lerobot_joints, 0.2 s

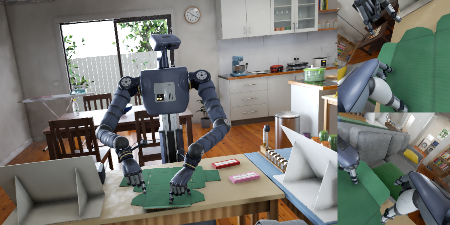R joints 40 25 -44 78 42 -49 11, 654 -105 94, 10 18 -98, 90 39 17, 58, tips 15 -3 125, 15 96 127, 6 44 74, -10 40 66, -21 39 60. L joints 40 16 -48 66 52 -52 -23, 611 55 14, 2 -1 -100, -64 77 -2, 65, tips 15 10 124, 15 -96 127, 6 -45 63, -10 -43 56, -22 -42 51. Torso joints 751. Base. Camera 1758 112 659, -98 -6 -21, -4 99 -9
{"right_j1.pos": 40.4, "right_j2.pos": 24.6, "right_j3.pos": -44.1, "right_j4.pos": 78.3, "right_j5.pos": 41.9, "right_j6.pos": -48.7, "right_j7.pos": 11.3, "right_grip.pos": 60, "right_thumb_x.pos": 14.7, "right_thumb_y.pos": -3.0, "right_thumb_z.pos": 125.2, "right_index_x.pos": 14.9, "right_index_y.pos": 95.5, "right_index_z.pos": 126.7, "right_middle_x.pos": 6.0, "right_middle_y.pos": 43.8, "right_middle_z.pos": 74.1, "right_ring_x.pos": -10.2, "right_ring_y.pos": 40.4, "right_ring_z.pos": 66.0, "right_little_x.pos": -21.1, "right_little_y.pos": 39.0, "right_little_z.pos": 60.1, "left_j1.pos": 40.3, "left_j2.pos": 16.1, "left_j3.pos": -47.8, "left_j4.pos": 66.2, "left_j5.pos": 52.0, "left_j6.pos": -51.7, "left_j7.pos": -23.0, "left_grip.pos": 68, "left_thumb_x.pos": 14.7, "left_thumb_y.pos": 9.6, "left_thumb_z.pos": 123.8, "left_index_x.pos": 14.9, "left_index_y.pos": -95.9, "left_index_z.pos": 126.5, "left_middle_x.pos": 6.3, "left_middle_y.pos": -44.9, "left_middle_z.pos": 63.1, "left_ring_x.pos": -9.8, "left_ring_y.pos": -42.9, "left_ring_z.pos": 56.2, "left_little_x.pos": -22.1, "left_little_y.pos": -41.8, "left_little_z.pos": 50.9, "t1.pos": 750.9, "forward.pos": 0.0, "left.pos": 0.0, "turn_left.pos": 0.0}

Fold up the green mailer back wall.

{"right_j1.pos": 40.2, "right_j2.pos": 26.5, "right_j3.pos": -45.1, "right_j4.pos": 78.9, "right_j5.pos": 45.2, "right_j6.pos": -48.2, "right_j7.pos": 6.5, "right_grip.pos": 50, "right_thumb_x.pos": 15.4, "right_thumb_y.pos": 3.6, "right_thumb_z.pos": 124.1, "right_index_x.pos": 15.0, "right_index_y.pos": 90.4, "right_index_z.pos": 125.1, "right_middle_x.pos": 5.7, "right_middle_y.pos": 43.4, "right_middle_z.pos": 74.4, "right_ring_x.pos": -10.2, "right_ring_y.pos": 40.2, "right_ring_z.pos": 66.7, "right_little_x.pos": -20.6, "right_little_y.pos": 39.0, "right_little_z.pos": 59.8, "left_j1.pos": 39.9, "left_j2.pos": 15.7, "left_j3.pos": -48.0, "left_j4.pos": 63.9, "left_j5.pos": 52.5, "left_j6.pos": -50.9, "left_j7.pos": -24.4, "left_grip.pos": 52, "left_thumb_x.pos": 15.5, "left_thumb_y.pos": -3.2, "left_thumb_z.pos": 126.8, "left_index_x.pos": 15.6, "left_index_y.pos": -91.6, "left_index_z.pos": 127.5, "left_middle_x.pos": 6.3, "left_middle_y.pos": -45.0, "left_middle_z.pos": 63.0, "left_ring_x.pos": -9.9, "left_ring_y.pos": -42.3, "left_ring_z.pos": 56.7, "left_little_x.pos": -21.6, "left_little_y.pos": -42.0, "left_little_z.pos": 51.5, "t1.pos": 750.2, "forward.pos": 0.0, "left.pos": 0.0, "turn_left.pos": 0.0}
